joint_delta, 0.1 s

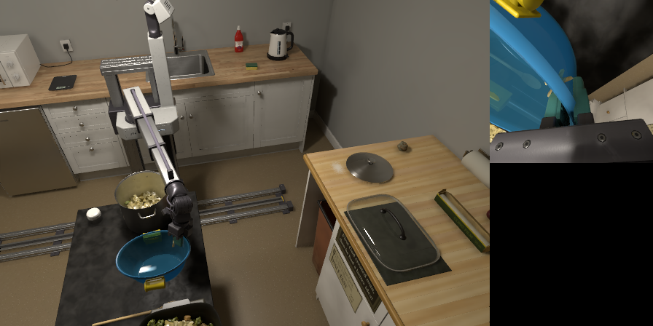R joints -13 232 232 -13 -81 -33, 930 156 970, 20 -19 -96, -70 66 -27, 9. Torso joints 677. Base. Camera 1758 237 2107, -73 17 -67, 23 97 0

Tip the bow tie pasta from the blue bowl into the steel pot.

R499500500495503502491 T475 B500500500
